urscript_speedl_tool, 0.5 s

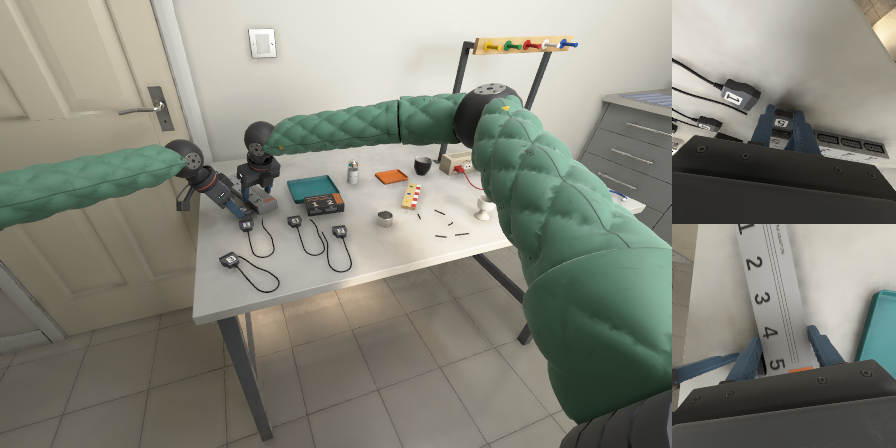R -239 458 783, -27 92 30, 74 0 67, 65. L -282 471 706, 34 89 29, -67 1 74, 26. Camera 494, 0 59 81, 100 0 0

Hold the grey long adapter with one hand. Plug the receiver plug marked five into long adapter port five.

speedl(in_tool([0.000, 0.000, 0.000, 0.00, 0.00, 0.00]), a=5) # right
rq_move(128) # right
speedl(in_tool([-0.023, -0.001, 0.010, 0.01, -0.01, -0.03]), a=5) # left
rq_move(255) # left
